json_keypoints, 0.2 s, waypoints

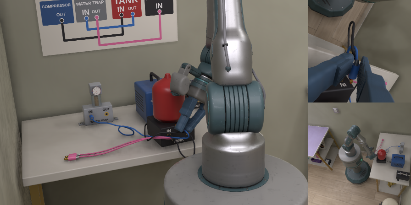R 319 129 87, -34 47 -82, -49 65 58, 12. Base. Camera -913 108 606, 94 8 -33, 6 -100 -5
{"arm": {"points": [360.0, 73.3, 185.4, 327.1, 118.5, 78.0, 311.2, 139.7, 96.6]}, "base": [0.0, 0.0, 0.000]}

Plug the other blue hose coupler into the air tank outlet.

{"arm": {"points": [402.5, 9.4, 125.3, 359.0, 83.9, 41.2, 353.1, 95.2, 56.7]}, "base": [-0.2, -0.2, 0.000]}
